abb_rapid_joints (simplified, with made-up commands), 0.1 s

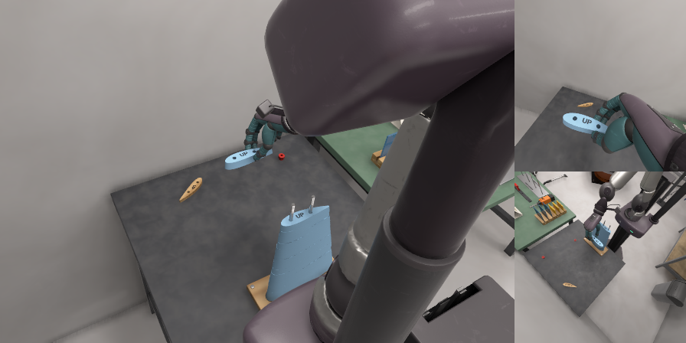R joints 64 10 47 124 50 22 -48, 472 -36 383, 5 34 -94, 99 -12 1, 15, tips 15 32 124, 24 62 126, 6 61 125, -10 42 56, -22 41 51. Torso joints 778. Base. Camera -148 334 1041, 60 -37 -71, -48 -87 4
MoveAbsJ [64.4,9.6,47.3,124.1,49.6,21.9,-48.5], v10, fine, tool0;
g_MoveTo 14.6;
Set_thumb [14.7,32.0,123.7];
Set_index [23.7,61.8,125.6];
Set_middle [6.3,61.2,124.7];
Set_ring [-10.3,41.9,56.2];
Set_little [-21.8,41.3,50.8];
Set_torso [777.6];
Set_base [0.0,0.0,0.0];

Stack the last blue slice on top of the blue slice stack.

MoveAbsJ [78.2,-4.0,43.4,130.8,60.2,40.5,-64.7], v600, fine, tool0;
g_MoveTo 0.2;
Set_thumb [18.7,52.0,116.7];
Set_index [21.7,48.8,120.6];
Set_middle [5.5,52.5,120.5];
Set_ring [-10.5,42.1,55.9];
Set_little [-21.8,42.3,50.8];
Set_base [0.2,-0.1,0.0];
